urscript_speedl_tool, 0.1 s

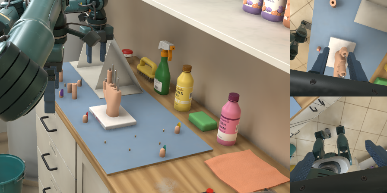R -168 386 806, 0 100 0, 13 0 -99, 110. L -138 528 1424, 0 100 0, 87 0 49, 40. Base. Camera 735, 3 42 91, 100 -7 0

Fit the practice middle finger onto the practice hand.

speedl(in_tool([0.000, 0.000, 0.000, 0.00, 0.00, 0.00]), a=5) # right
rq_move(0) # right
speedl(in_tool([0.214, -0.091, 0.131, 0.00, 0.00, 0.00]), a=5) # left
rq_move(163) # left
set_base([0.000, 0.000, 0.00])
